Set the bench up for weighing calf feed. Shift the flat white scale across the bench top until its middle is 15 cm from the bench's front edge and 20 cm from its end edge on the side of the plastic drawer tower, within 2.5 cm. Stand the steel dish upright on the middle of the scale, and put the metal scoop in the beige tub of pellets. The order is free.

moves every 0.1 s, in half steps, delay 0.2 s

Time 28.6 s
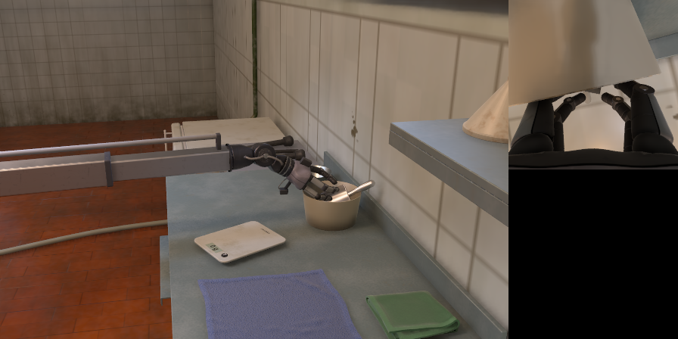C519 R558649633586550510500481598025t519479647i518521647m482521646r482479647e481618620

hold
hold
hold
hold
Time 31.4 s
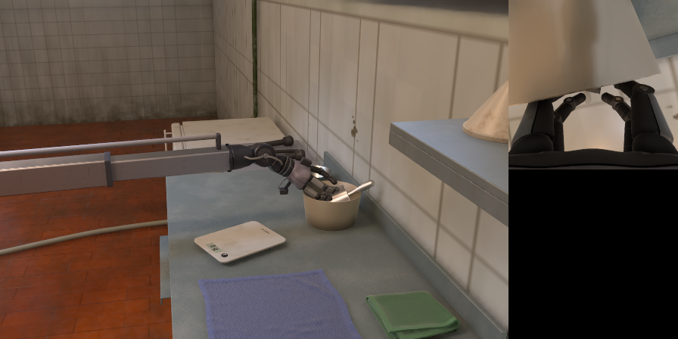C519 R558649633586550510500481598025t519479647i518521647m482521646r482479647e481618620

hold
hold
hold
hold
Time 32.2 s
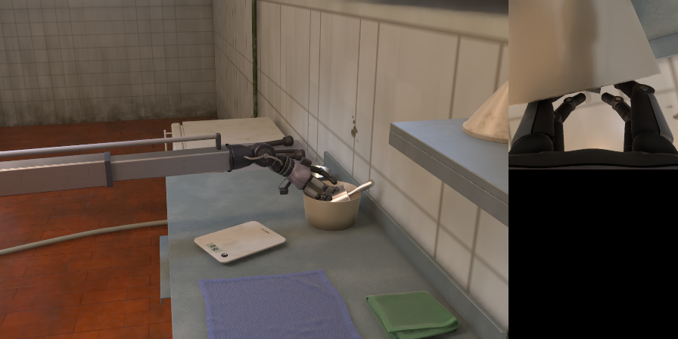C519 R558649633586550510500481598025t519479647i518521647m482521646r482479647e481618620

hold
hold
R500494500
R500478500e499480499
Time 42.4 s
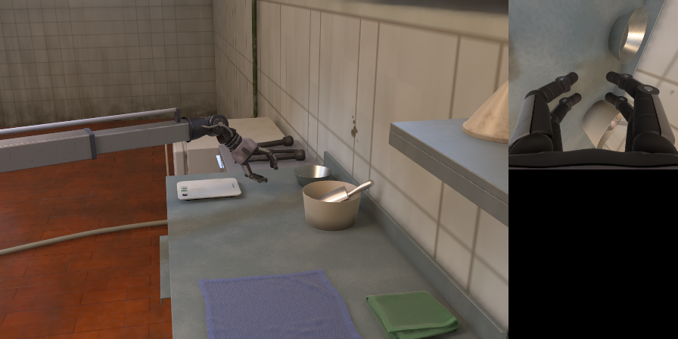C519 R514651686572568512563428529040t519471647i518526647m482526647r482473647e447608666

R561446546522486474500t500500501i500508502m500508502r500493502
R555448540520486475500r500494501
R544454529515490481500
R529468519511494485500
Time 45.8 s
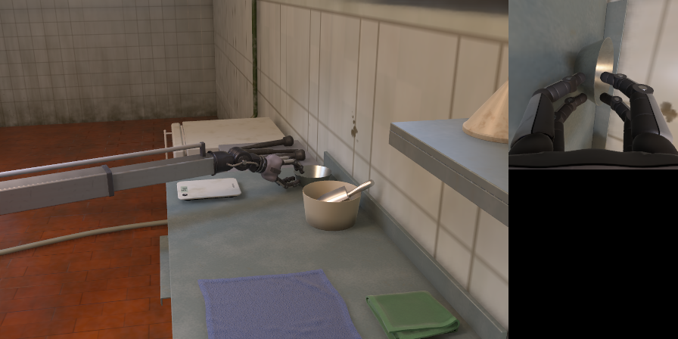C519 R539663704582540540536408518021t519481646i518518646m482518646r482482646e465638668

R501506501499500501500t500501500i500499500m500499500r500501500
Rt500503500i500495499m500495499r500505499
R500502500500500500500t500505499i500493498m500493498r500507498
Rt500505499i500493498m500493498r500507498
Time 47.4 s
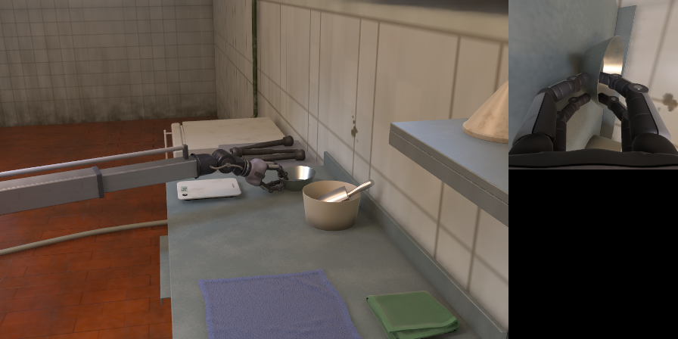C519 R523665696581544539539410519008t519488645i518512645m482513646r482488645e450638661

R465500484t499499501m500501500r500499501
R477502490i500501500
Rt500499500
R499500499
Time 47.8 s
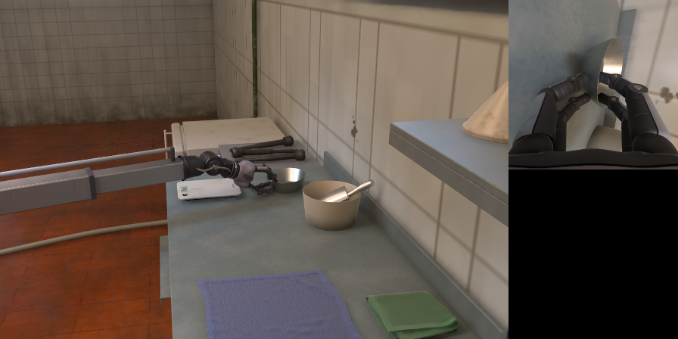C519 R513665691581544539539410519009t518487646i518513646m482513646r482487646e441638656

Rr500499500
hold
Rt500499500i500501500m500501500r500499500
R499498499501500499500t500493501i500506501m500506501r500494501
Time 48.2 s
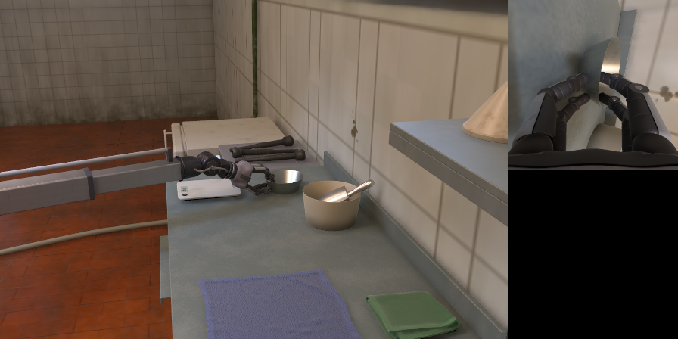C519 R512665691581544539539410519011t518486646i518514646m482514646r482487646e440638656

R497494500503500497500t500487501i500513501m500512501r500487501
R496490499503500494500t500485500i500515500m500514500r500485500
R493482496505500491500i500512500m500511500r500488500
R484470491511502488500
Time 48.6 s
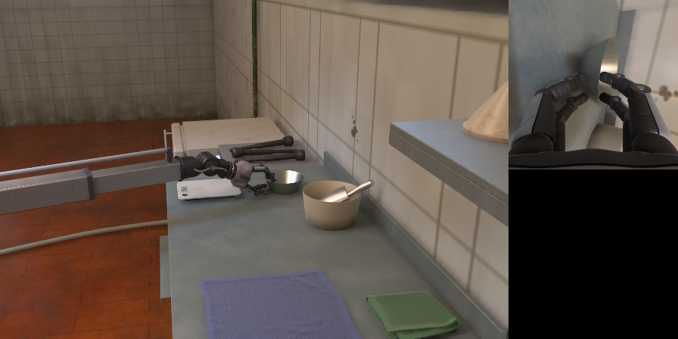C519 R512664691581543540538410519023t518480647i518519647m482519647r482481647e439638655

R475460488522506488500
R474454490541510494500
R481460491554514503500
R494474495559516513500
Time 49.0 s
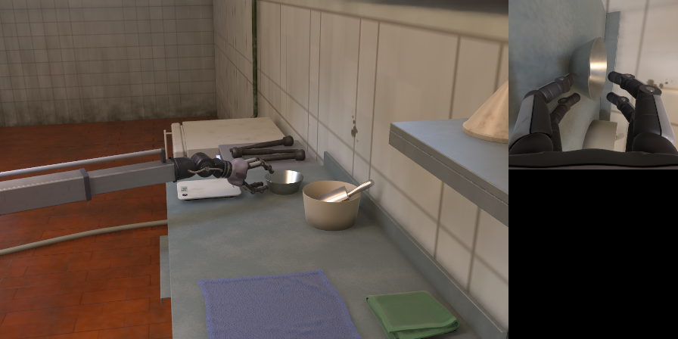C519 R509658689585533541532406509044t518470646i518530647m482530647r482470647e434638653

R501486501557516520500
R506494503556514522500
R506494503558514523500
R506494503556514525500
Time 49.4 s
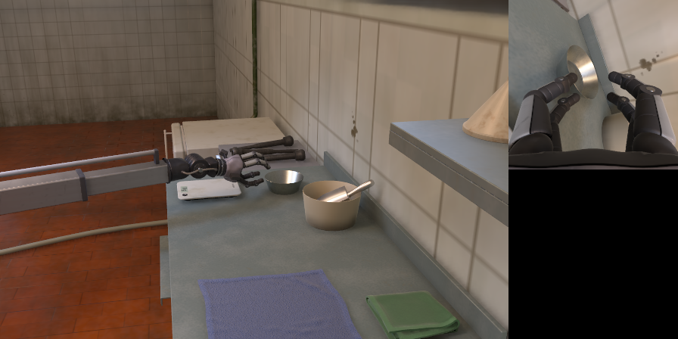C519 R507652688588523543538413468045t518470646i518530647m482530647r482470647e430638651

R504494504555512526500
R506494503558512526500
R504496501556514525500
R506498503555512523500
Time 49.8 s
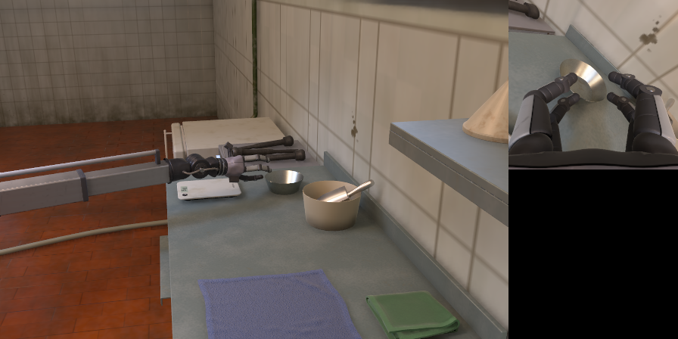C519 R508650689588520543546444432045t518470646i518530647m482530647r482470647e431638651

R506496503550512522500
R504496501545510519500
R501496501532506513500
R501500501516502506500
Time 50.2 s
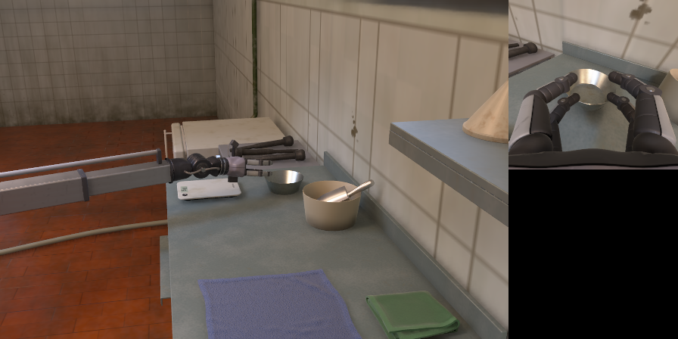C519 R509650689588519543546484412045t518470646i518530647m482530647r482470647e432638652

hold
R500500500
hold
R500498500
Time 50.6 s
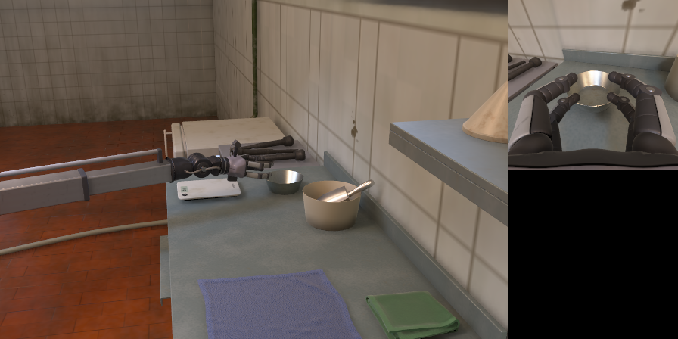C519 R509649690588519543544500410045t518470646i518530647m482530647r482470647e433638652

R500486500e499488501
R500468500e499468501
R500454500e499456501
R500452500e499454501
R500460500e499460501
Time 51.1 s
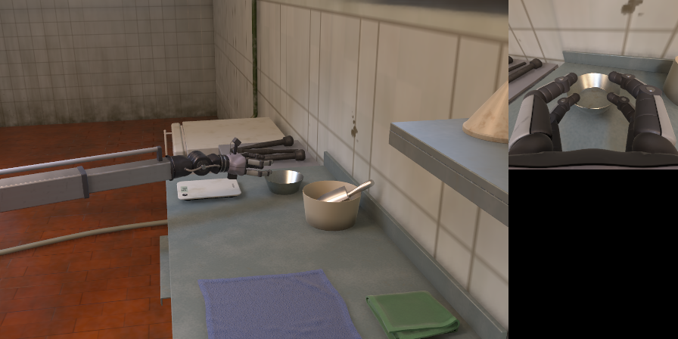C519 R509646689588518543544500410045t518470646i518530647m482530647r482470647e432635652

R500472500e500472500
hold
hold
hold
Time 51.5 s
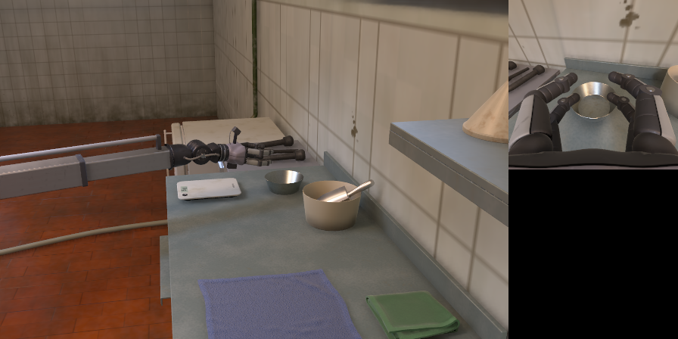C519 R509637690588518543544500410045t518470646i518530647m482530647r482470647e432626652

hold
hold
Rt500492502i500508501m500508501r500492501
Rt500469501i500530501m500530501r500470501
Rt500447492i500553493m500554493r500447493
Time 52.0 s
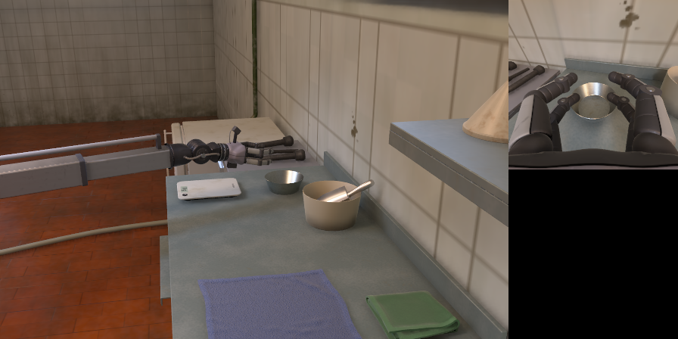C519 R509637690588518543544500410045t518469647i518531647m482530647r482469647e432626652

Rt500443481i500556484m500557484r500444484
Rt500461481i500545480m500545480r500455480
Rt500480487
hold
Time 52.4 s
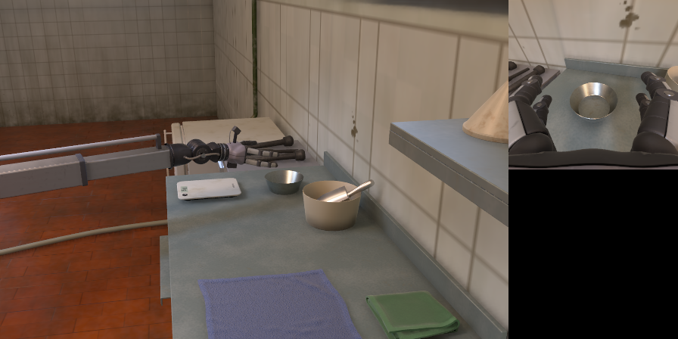C519 R509637690588518543544500410126t518412637i518585640m482585640r482415640e432626652

Rt500492493
Rt500498497
hold
R503504500499500501500t500501500
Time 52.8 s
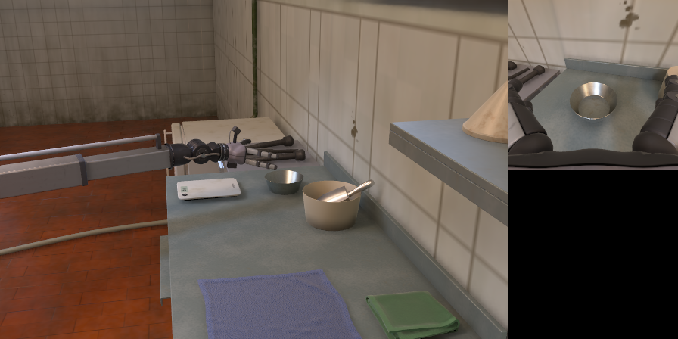C519 R509637690588518543544500410126t518399628i518602629m482602629r482398629e432626652

R513522507496500510500t500503502i500496503m500496503r500504503
R526542513491500519500t500502501i500498501m500498501r500502501
R538554518488500525500t500502502i500496503m500496503r500504503
R540560521488500527500t500500501i500500499m500500499r500500499
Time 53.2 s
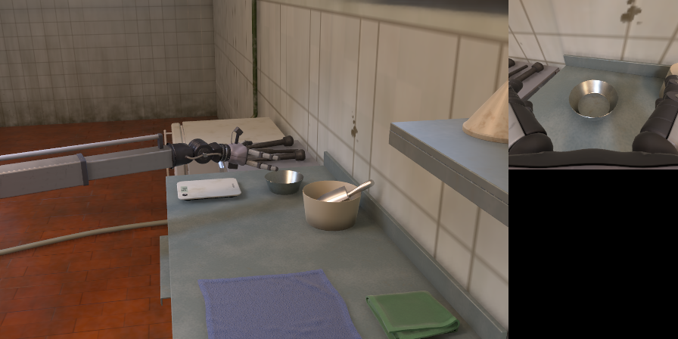C519 R511640690587524543544500410126t518400628i518600630m482600630r482399630e434626653

R542562522486500530500i500501499m500501499r500499499
R545564522486500530500
R543560521486500530500t500500499i500502499
R539554520486500527500
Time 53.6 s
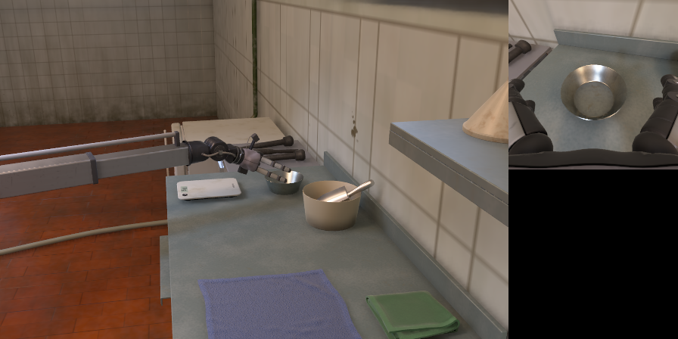C519 R520654695580545539544500410126t518401629i518598631m482599631r482401631e446626659

R530542517488500522500
R522530512492500517500
R512516505
hold
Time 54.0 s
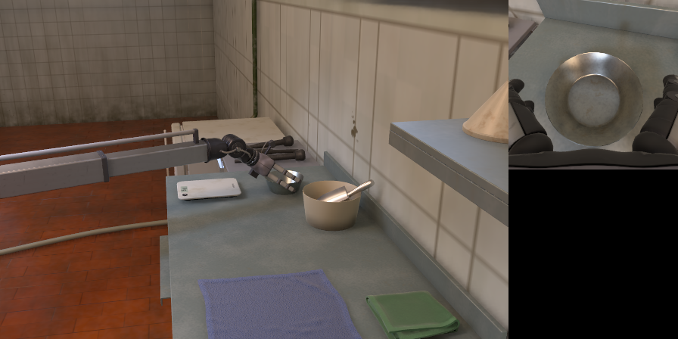C519 R527664699570562534544500410126t518401628i518600630m482600630r482400630e460626666

hold
hold
Rt500504504i500497502m500496502r500504502
Rt500510508i500491505m500490506r500510506
Rt500512510i500488507m500487508r500513508
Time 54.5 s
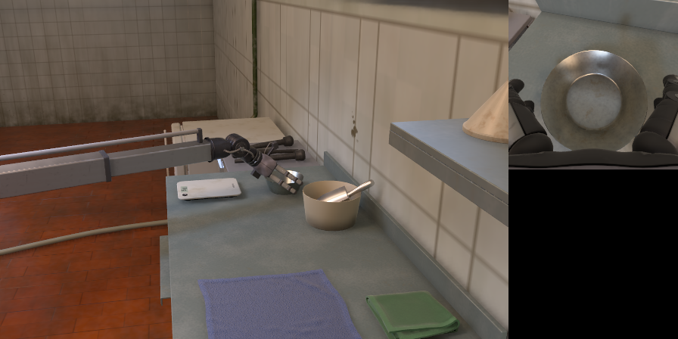C519 R528665699569564534544500410126t518401628i518600630m482599630r482400630e463626667

Rt500512509i500488507m500488508r500512508
Rt500510508i500489508m500489508r500511508
Rt500510507i500489508m500489508r500511508
Rt500510506i500489507m500488507r500512507
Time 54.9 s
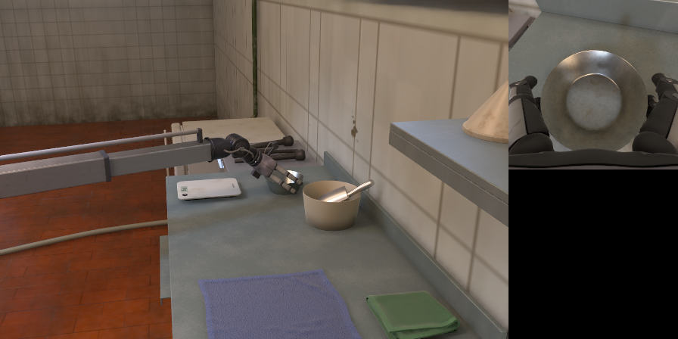C519 R528665699569564534544500410126t518415639i518588638m482586639r482414639e463626667

Rt500510503i500487505m500499500r500501500
Rt500508502i500488503m500502498r500498498
Rt500497498i500500501m500497501r500502501
Rt500499500i500495503m500488505r500511505
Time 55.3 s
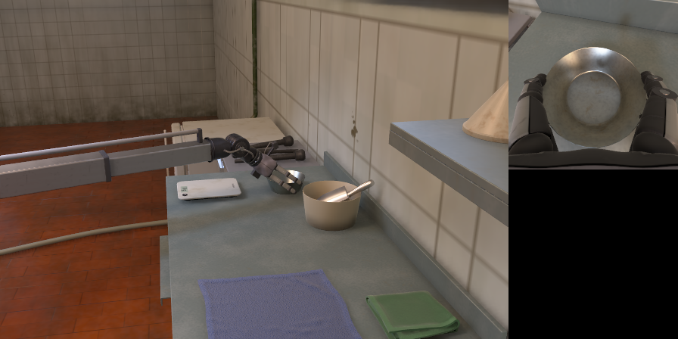C519 R528665699569564534544500410126t518426646i518575645m482578645r482423645e463626667

Rt500505502i500487505m500481507r500519507
Rt500509503i500481505m500480506r500521506
Ri500482505m500485504r500517505
Rt500508503m500488503r500514504
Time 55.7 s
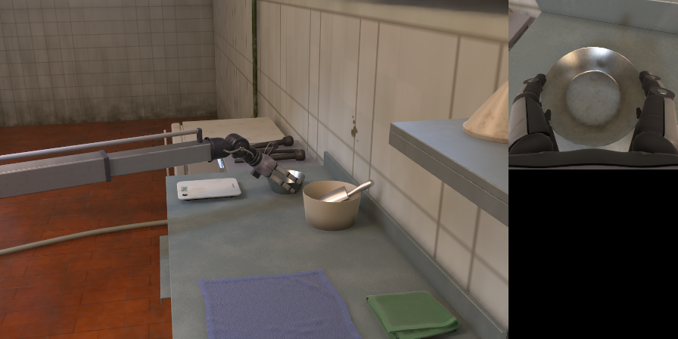C519 R528665699569564534544500410126t518425645i518574646m482569648r482429647e463626667

Rt500509503i500483505m500490503
hold
Rt499509503
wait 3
R501500501
R501490501e501488501
R500474500e501472501
R500460500e500460500
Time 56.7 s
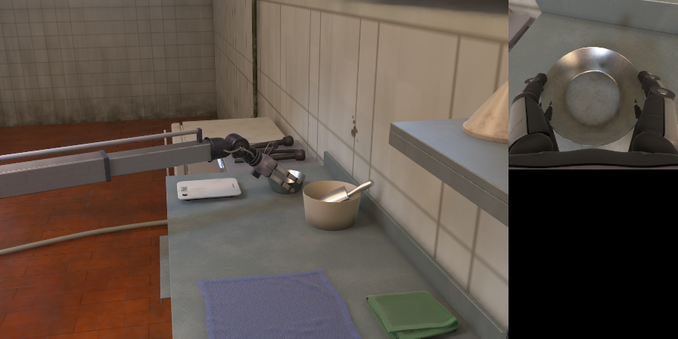C519 R528665699569564534544500410126t519425645i518573646m482567648r482431648e463626667

R499456499e500456500
R501464499e500464500
R501480499i501482505m501491503r501512504e500480500
hold
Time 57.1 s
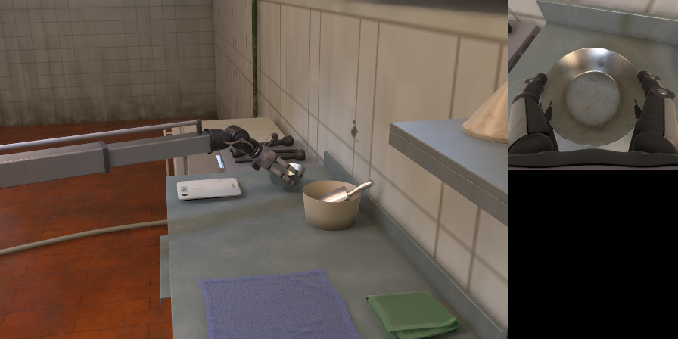C519 R528657699569564534544500410126t519425645i518573646m482567648r482431648e463619667

hold
hold
hold
R472500498
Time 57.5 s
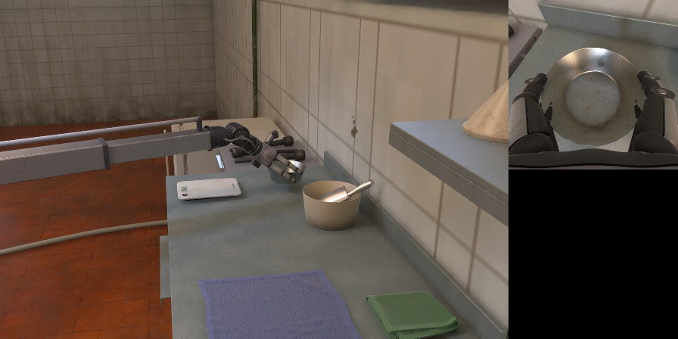C519 R528656699569564534544500410126t519425645i518573646m482568648r482430648e463616667

R440500497
R412498495
R402500494
R396502494
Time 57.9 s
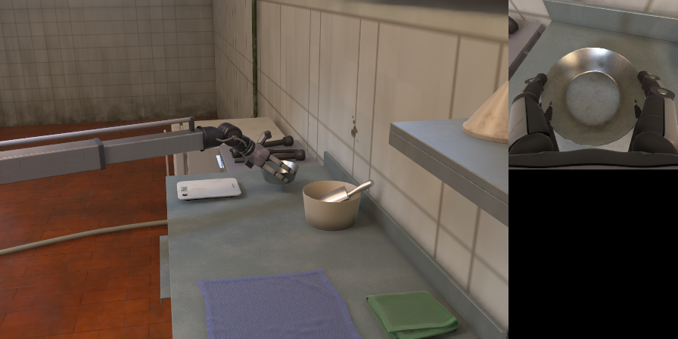C519 R520656698569564534544500410126t519425645i518573646m482568648r482430648e457616667

R396500494
R396500494t498510503i501481505m501491503r501512504
R396502494
R396500494
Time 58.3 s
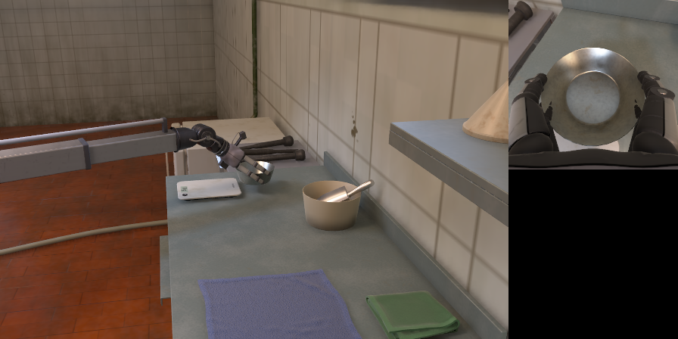C519 R498655697569564534544500410126t519425645i518573646m482568648r482430648e436616665

R395500493
R402500494
R409502495
R426502494
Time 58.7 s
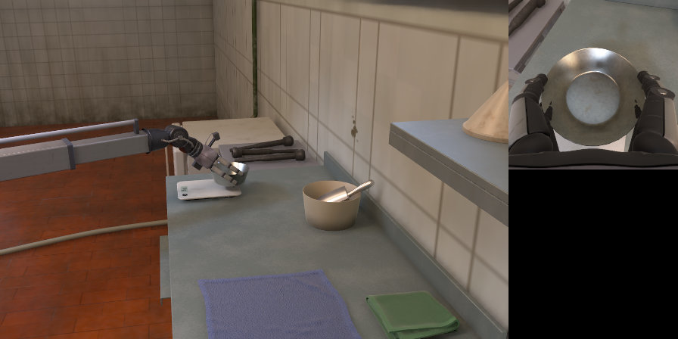C519 R475655696569564534544500410126t518425646i518573646m482569648r482430648e414616662

R449502496
R473502500i501481505m501490503r501512503
R492500500
hold
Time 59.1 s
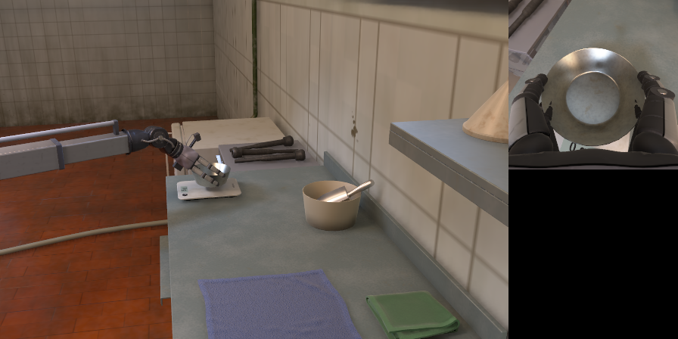C519 R461656695569564534544500410126t518425646i518573646m482569648r482430648e398616661

Ri501480505m501490503r501510503
R501502499
R501510499e500510500
R500522500i501481505m501491502r501510503e500522500
R500528500e499528501
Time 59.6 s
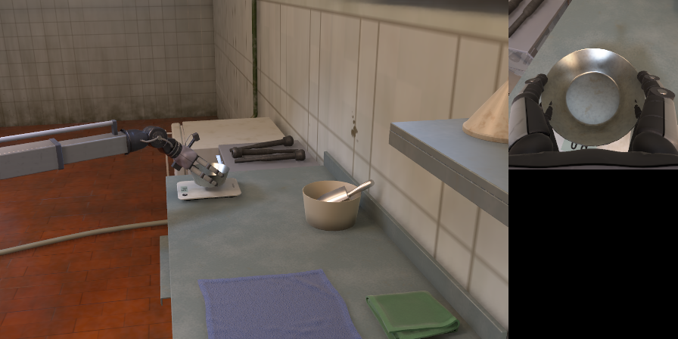C519 R461656695569564534544500410126t518425646i518573647m482568648r482431648e397616660

R500522500e500522500
hold
Ri501481505m501493502r501510503
hold
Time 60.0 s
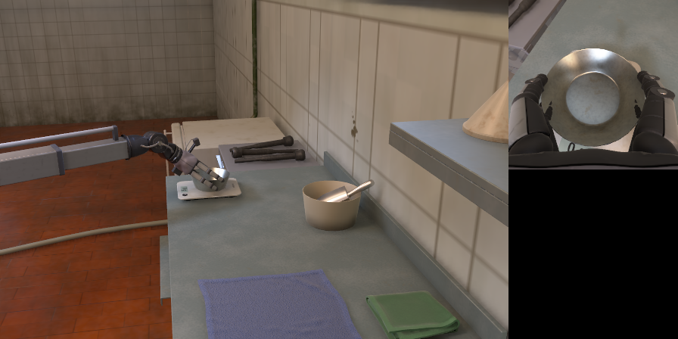C519 R461660695569564534544500410126t518425645i518573646m482567648r482431648e397621660

hold
Rt499508503i501484505m501495502r501508503
Rt500503501i500494502m500498501r500503501
Rt500499500i500501500m500501500r500499500
